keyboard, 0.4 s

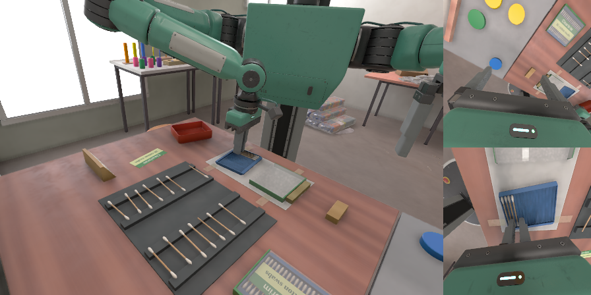R 70 329 591, -5 100 3, -60 0 -80, 10. L 310 139 257, 0 100 0, -94 0 35, 110. Camera 351, 3 49 87, 100 -6 0

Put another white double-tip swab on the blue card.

R> a11 r18 s9 e1
